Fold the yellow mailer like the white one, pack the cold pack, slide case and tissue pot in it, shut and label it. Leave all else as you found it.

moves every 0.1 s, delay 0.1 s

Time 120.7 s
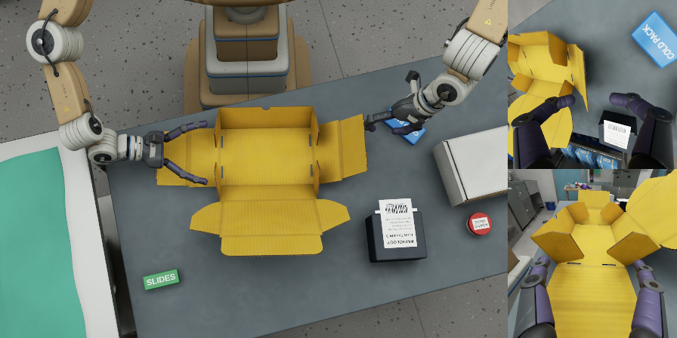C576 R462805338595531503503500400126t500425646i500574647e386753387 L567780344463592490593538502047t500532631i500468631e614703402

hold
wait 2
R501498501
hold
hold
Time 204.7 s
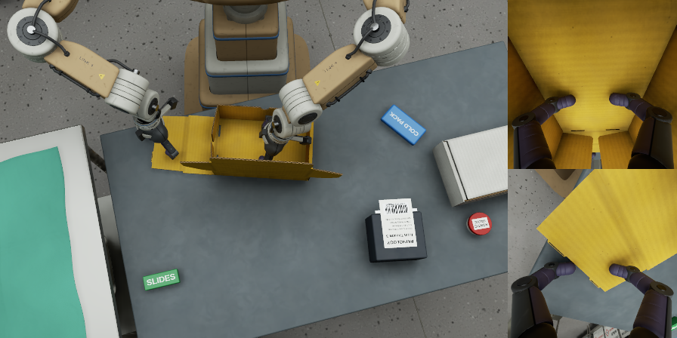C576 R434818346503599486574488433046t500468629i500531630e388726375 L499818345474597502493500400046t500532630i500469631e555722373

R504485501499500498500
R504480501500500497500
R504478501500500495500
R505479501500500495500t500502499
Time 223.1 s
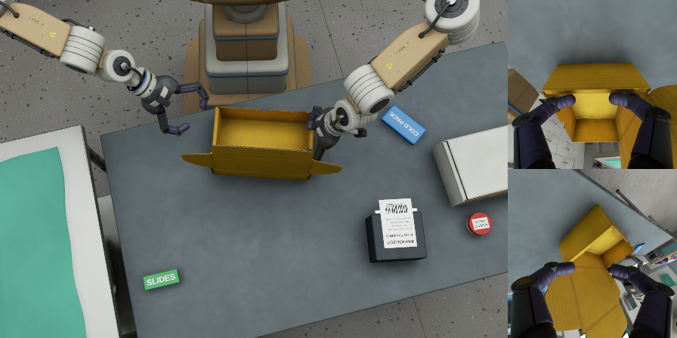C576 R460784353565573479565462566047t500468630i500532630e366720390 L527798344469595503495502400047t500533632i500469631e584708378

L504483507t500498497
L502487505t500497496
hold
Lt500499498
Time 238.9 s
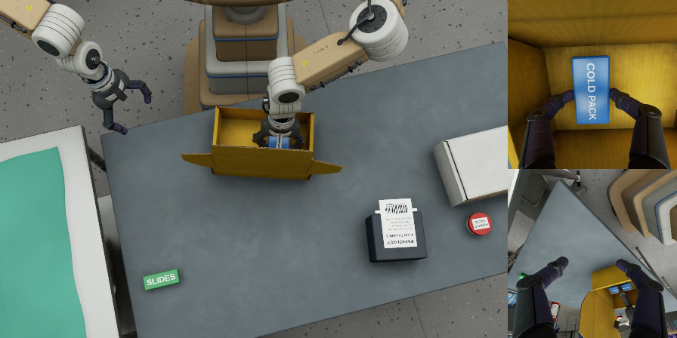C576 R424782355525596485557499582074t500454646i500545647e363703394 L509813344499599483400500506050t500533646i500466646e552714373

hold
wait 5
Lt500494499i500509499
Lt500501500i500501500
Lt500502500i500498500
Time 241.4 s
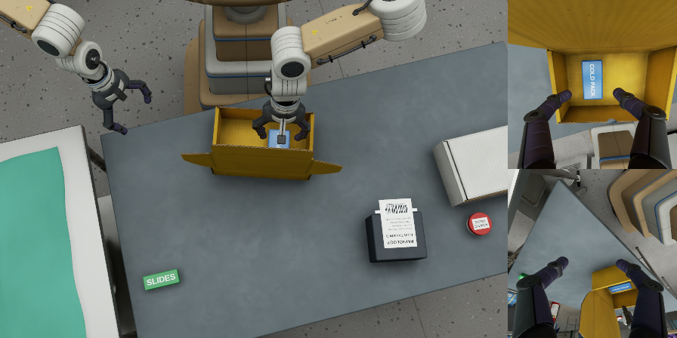C576 R424782355525596485557499582074t500454646i500545647e363703394 L510787344499598483400500506064t500541646i500460647e556697375

L501499501
hold
L507499501t500509500i500492500
L517498500
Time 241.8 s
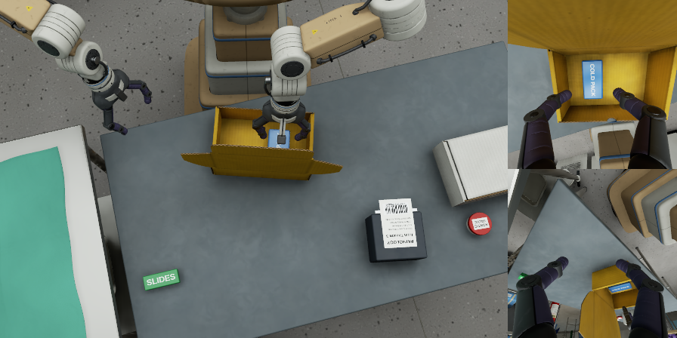C576 R424782355525596485557499582074t500454646i500545647e363703394 L510787344499599483400500506064t500541646i500460647e556697376

L531496499499500500500t500507500
L545495499498499500500
L553494498498498500500
L557493498498498500500
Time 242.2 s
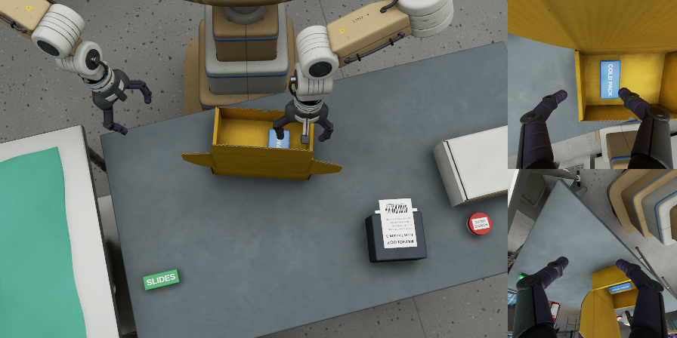C576 R424782355525596485557499582074t500454646i500545647e363703394 L525786343499598481400500505080t500549646i500452647e568696377

L557494498498499500500
L557494498498499500500
L558494497498499500500
L558494498498498500500
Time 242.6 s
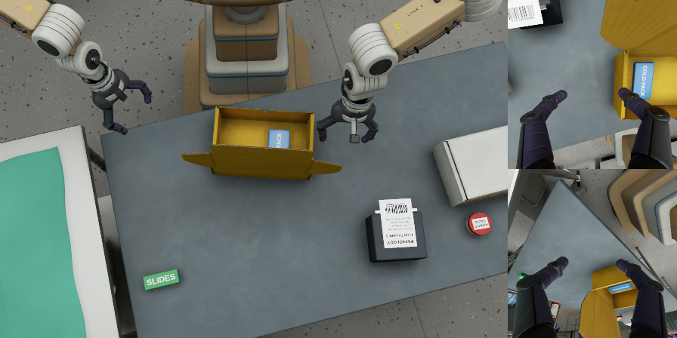C576 R424782355525596485557499582074t500454646i500545647e363703395 L549784342499598478400500503080t500549646i500452647e589695384

L558493498498498500500
L557494498498499499500
L557494497498499499500
L557494497498498500500
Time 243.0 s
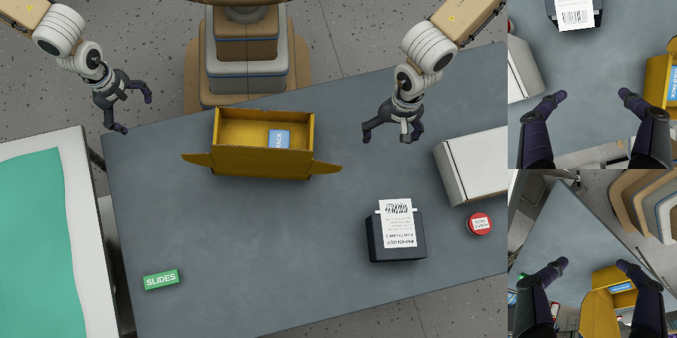C576 R424782355525596485557499582074t500454646i500545647e363703395 L574782340499597475400500501080t500549646i500452647e606696395

L558493497497498500500e522503525
L557493498497499499500
L555494498498499499500
L555494498498498499500
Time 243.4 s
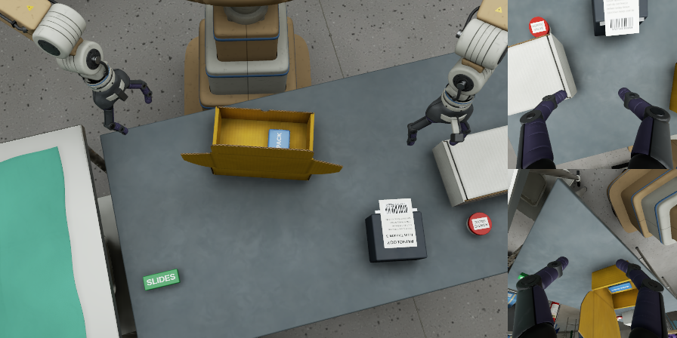C576 R424782355525596485557499582074t500454646i500545647e363703395 L599779339499596472400499499080t500549646i500452647e616698407

L547494498498498499500
L536495499498499499500
L522497500
hold
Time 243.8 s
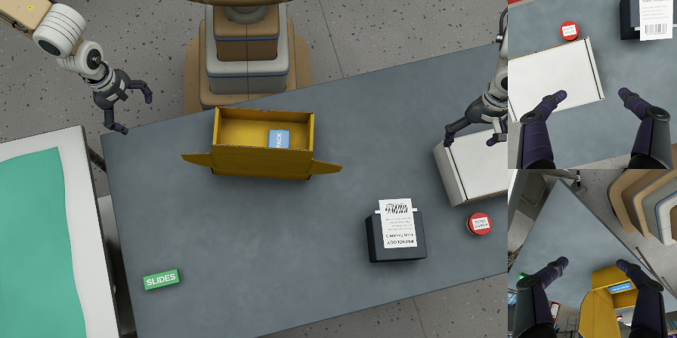C576 R425782355525596485557499582074t500454646i500545647e363703394 L619778337500595469400499497080t500549646i500452647e621700412

L500498501
hold
hold
L499498501
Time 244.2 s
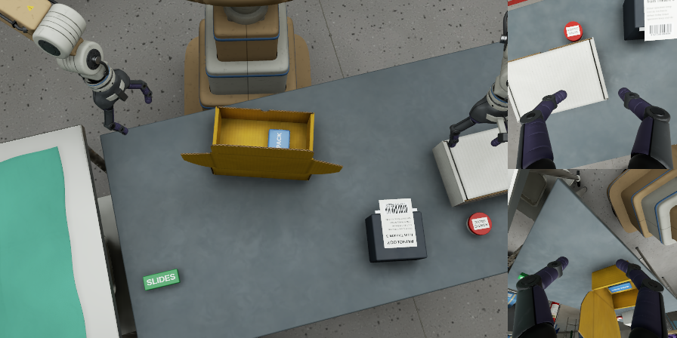C576 R424782355525596485557499582074t500454646i500545647e363703394 L619778337501595469400500497080t500549646i500452647e621700412

hold
L498498501
L497498501
hold
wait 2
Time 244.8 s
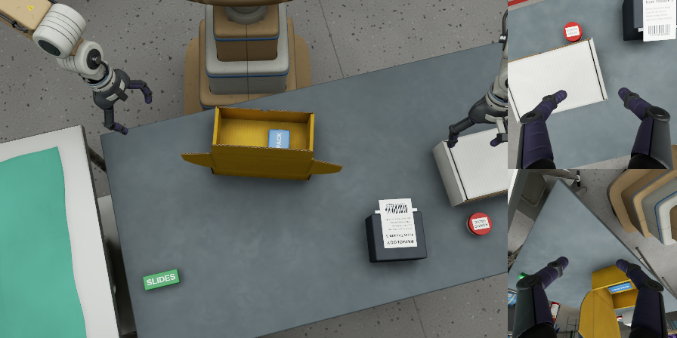C576 R424782355525596485557499582074t500454646i500545647e363703394 L618778337501595469400500497080t500549646i500452647e620700412

B502502499
B509509496
B519518491
B528527486
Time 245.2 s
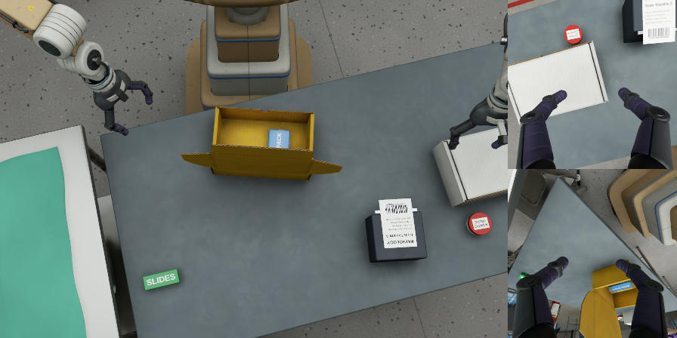C576 R425782354525596484557499582074t500454646i500545647e365703394 L619777334501595469400500498080t500549646i500452647e622700410

B535533483
B537535482
B537535483
B535533484
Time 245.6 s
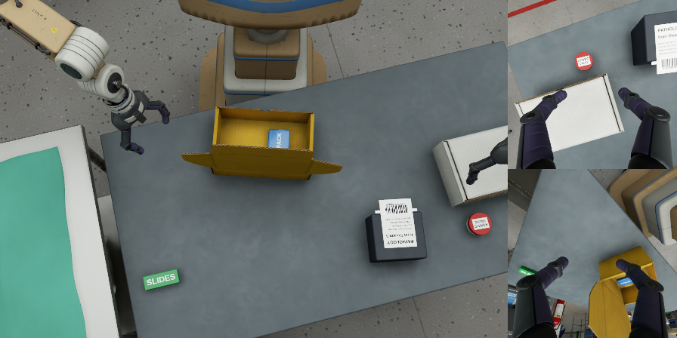C576 R436782341524596483561499579074t500454646i500545647e376703386 L628778312499595470400500503080t500549646i500452647e633700390

B528526486
B519518490
B509509496
hold
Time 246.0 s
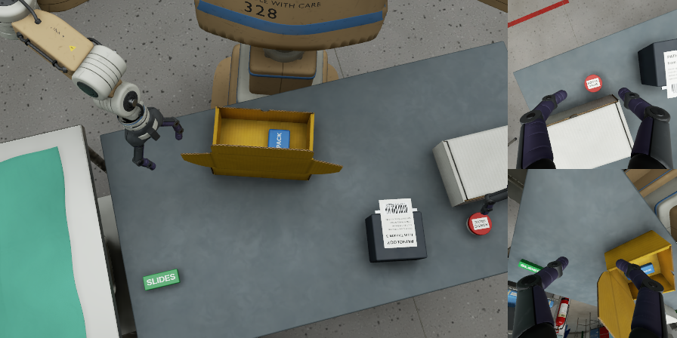C576 R443782333523596482564499577074t500454646i500545647e384703379 L634778297498595470400500507080t500549646i500452647e643700373

hold
hold
hold
hold
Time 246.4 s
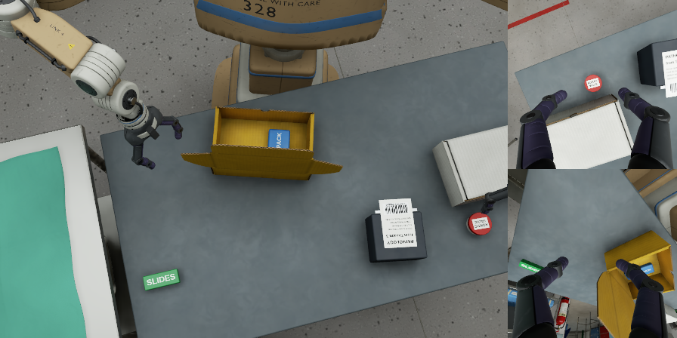C576 R442782333523596482564499577074t500454646i500545647e385703379 L634777298498595469400500507080t500549646i500452647e643700372

hold
hold
hold
hold
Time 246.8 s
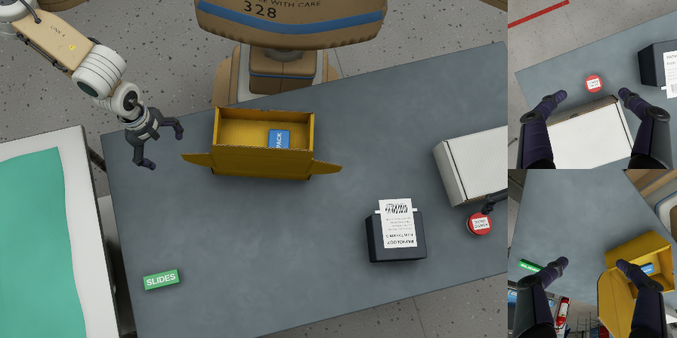C576 R443782333523596482564499577074t500454646i500545647e385703378 L634778298498595469400500507080t500549646i500452647e643700372

L499509502
L499522503
L500535503
L500542504
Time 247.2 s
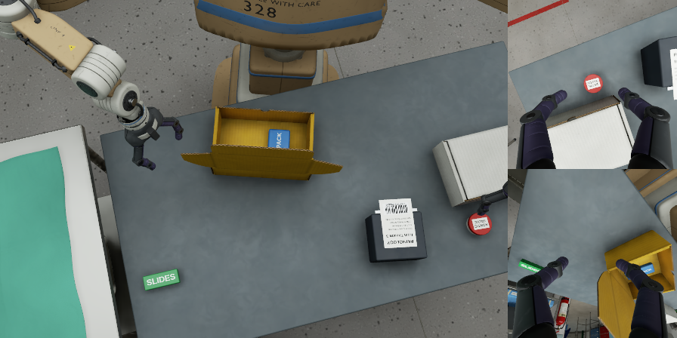C576 R442782333523596482564499577074t500454646i500545647e385703378 L634787298498595470400500507080t500549646i500452647e643704371

L499537504
L499528503
L499514502499500500500
hold
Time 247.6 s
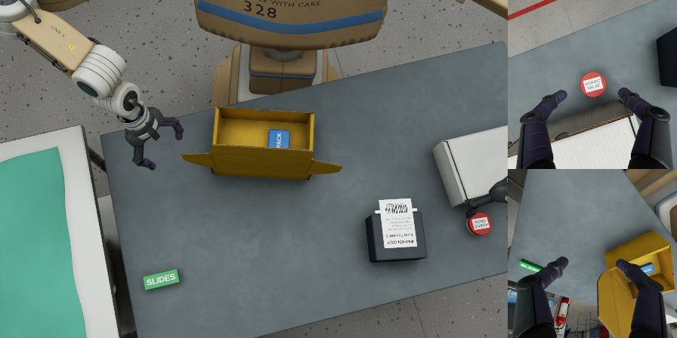C576 R443782333523596482564499577074t500454646i500545647e385703378 L634800299498595470400500506080t500549646i500452647e643709370

hold
hold
L499504499t500495500i500504500
L498511497t500493500i500509500
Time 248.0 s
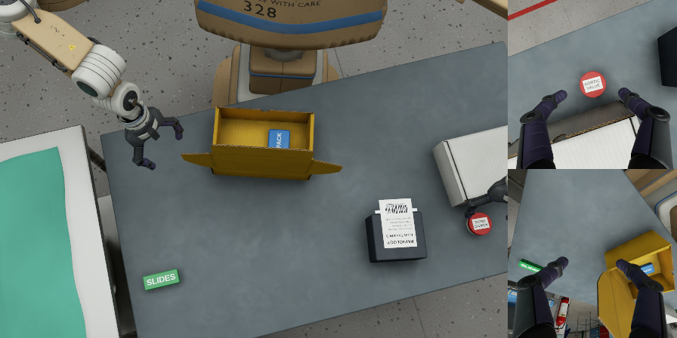C576 R442782333523596482564499577074t500454646i500545647e385703378 L633800299498595469400500506080t500549646i500452647e644710370

L498517496t500496500i500504500
L498520496t500493499i500511499
L498519498t500501500i500499500
L498517500
